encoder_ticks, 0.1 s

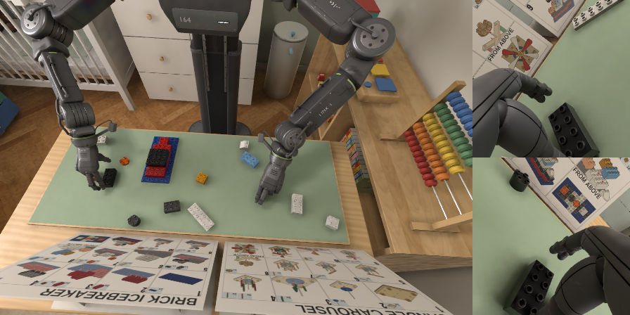R joints 37 61 -63 97 38 -41 43, 509 -301 51, 0 0 -100, 100 10 0, 81, tips 13 -11 103, 20 88 105, 6 90 105, -9 34 55, -18 33 50. L joints 77 51 -115 96 37 -29 60, 524 227 50, 1 0 -100, -93 36 -1, 81, tips 12 11 103, 20 -89 104, 6 -89 106, -8 -34 55, -17 -33 50. Torso joints 741. Base. Camera 803 132 700, -51 0 -86, -5 100 3
2464,2744,1329,3154,2485,1576,2542,81,13,-11,103,20,88,105,6,90,105,-9,34,55,-18,33,50,2921,2630,740,3144,2471,1713,2726,81,12,11,103,20,-89,104,6,-89,106,-8,-34,55,-17,-33,50,741,0,0,2048

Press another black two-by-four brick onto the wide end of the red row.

2464,2743,1329,3154,2482,1574,2543,81,13,-12,103,20,89,104,6,90,105,-9,34,55,-18,33,50,2912,2624,743,3136,2463,1713,2732,81,12,7,104,19,-89,105,6,-89,105,-8,-34,55,-17,-33,50,741,0,0,2048
